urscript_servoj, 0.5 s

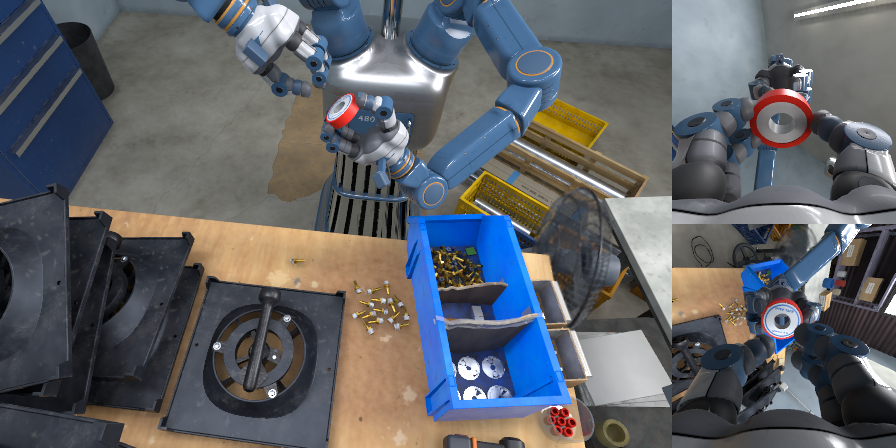R joints 23 39 45 57 -2 85 -76, 558 -124 486, 4 72 -70, 0 70 72, 16, tips 0 -20 116, 15 18 118, -15 18 117. L joints 23 80 51 76 68 76 40, 560 -60 421, -2 -68 73, 0 73 68, 47, tips 0 36 115, 18 -35 116, -17 -33 117. Torso joints 231. Camera 1078 -18 879, -55 -7 -83, -12 99 0
servoj([0.3946, 0.6747, 0.7926, 0.9976, -0.0361, 1.4788, -1.3214]) # right
rq_move(219) # right
set_thumb([0.000, -0.020, 0.116]) # right
set_index([0.015, 0.018, 0.118]) # right
set_middle([-0.015, 0.018, 0.117]) # right
servoj([0.4057, 1.4015, 0.8969, 1.3200, 1.1927, 1.3347, 0.6962]) # left
rq_move(150) # left
set_thumb([0.000, 0.036, 0.115]) # left
set_index([0.018, -0.035, 0.116]) # left
set_middle([-0.017, -0.033, 0.117]) # left
set_torso([0.231])

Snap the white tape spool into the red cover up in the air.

servoj([0.3931, 0.7079, 0.7775, 0.7323, -0.0454, 1.7194, -1.3558]) # right
rq_move(88) # right
set_thumb([0.000, -0.050, 0.116]) # right
set_index([0.015, 0.048, 0.118]) # right
set_middle([-0.015, 0.048, 0.117]) # right
servoj([0.4791, 1.1935, 0.7850, 1.4152, 1.1281, 1.1875, 0.7632]) # left
rq_move(183) # left
set_thumb([0.000, 0.009, 0.102]) # left
set_index([0.015, -0.011, 0.107]) # left
set_middle([-0.015, -0.011, 0.107]) # left
